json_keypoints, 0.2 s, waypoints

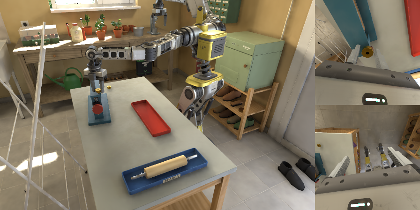R 436 31 412, 0 0 -100, 0 -100 0, 110. L 91 765 199, 0 0 -100, -84 -55 0, 42. Base. Camera -916 1178 720, 66 -55 -51, -64 -77 0
{"right": {"points": [436.0, 31.1, 532.4, 436.2, 96.1, 412.4, 436.1, -33.9, 412.3]}, "left": {"points": [90.3, 764.6, 318.7, 64.7, 747.6, 198.7, 116.5, 781.5, 198.8]}, "base": [0.0, 0.0, 0.000]}

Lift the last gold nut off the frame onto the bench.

{"right": {"points": [436.1, 32.3, 532.1, 436.4, 97.3, 412.1, 436.2, -32.7, 412.1]}, "left": {"points": [90.1, 765.2, 319.2, 59.5, 761.9, 199.1, 121.1, 768.3, 199.2]}, "base": [-0.3, 0.0, 0.000]}
